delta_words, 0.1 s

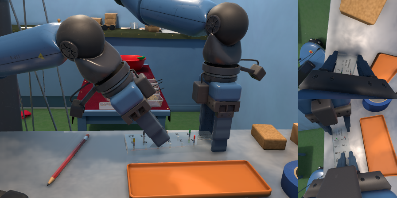R 29 241 500, 61 79 11, 18 0 -98, 13. L 139 260 539, 0 100 0, 18 0 -98, 60. Camera 276, 1 32 95, 100 -4 0

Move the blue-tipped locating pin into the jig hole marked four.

R right 1 tipaway 0 L down 3 tipaway 0 close 10
